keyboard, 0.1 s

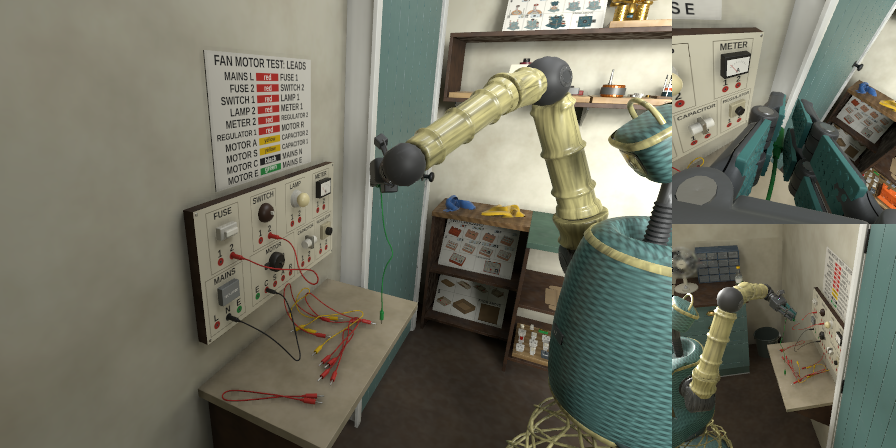R 113 236 1011, -12 33 94, 99 0 13, 11. Base. Camera 1500, 1 34 94, 100 -2 0

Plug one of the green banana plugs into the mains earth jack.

> x11
